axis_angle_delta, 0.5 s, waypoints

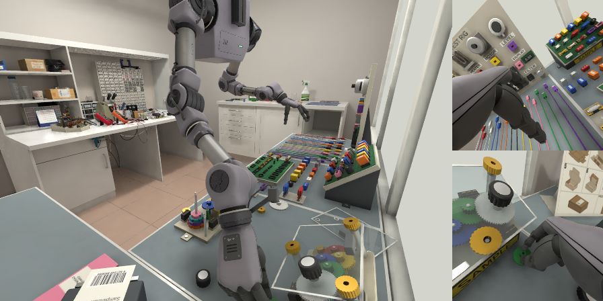R 492 -568 21, 35 19 -92, 34 -94 -6, 0, tips 14 35 125, 21 58 126, 5 43 66, -12 41 58, -27 38 54. L 290 320 189, 24 0 -97, -97 0 -24, 96, tips 15 12 123, 26 -105 124, 5 -106 125, -16 -106 122, -40 -102 103. Base. Camera 576 -824 391, -52 80 -31, 84 54 -1

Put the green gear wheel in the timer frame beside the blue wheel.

right position: -1.3 0.7 1.7; rotation: -0.02 0.01 1.00 8.5; gripper: 0.0; thumb: 0.2 0.5 -0.2; index: -0.1 -0.6 -0.2; middle: 0.0 0.1 0.1; ring: 0.0 0.1 0.1; little: 0.0 0.1 0.0
left position: 0.0 0.0 0.0; rotation: 0.24 0.97 -0.01 0.9
